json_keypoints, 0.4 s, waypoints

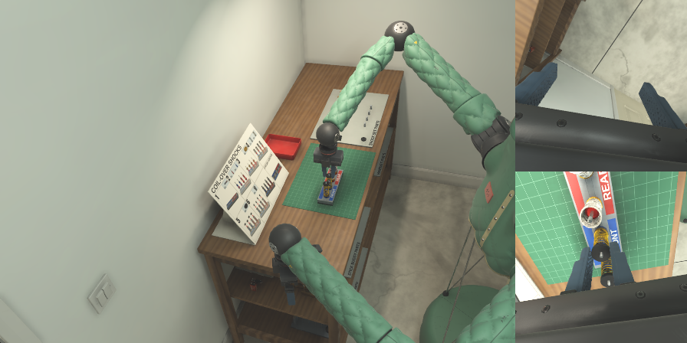R 659 -335 106, 0 0 -100, -94 33 0, 24. L 821 258 231, 0 0 -100, 0 100 0, 110. Base. Camera 755 1018 1395, 10 -73 -67, -99 -3 -12
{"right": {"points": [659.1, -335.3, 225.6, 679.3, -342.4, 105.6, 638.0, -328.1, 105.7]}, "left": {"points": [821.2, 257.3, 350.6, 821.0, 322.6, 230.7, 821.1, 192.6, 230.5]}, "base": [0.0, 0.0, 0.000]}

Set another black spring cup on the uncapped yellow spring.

{"right": {"points": [658.2, -336.1, 224.1, 689.0, -346.0, 104.1, 627.8, -324.8, 104.1]}, "left": {"points": [821.3, 257.4, 350.4, 821.2, 322.5, 230.5, 821.3, 192.5, 230.3]}}
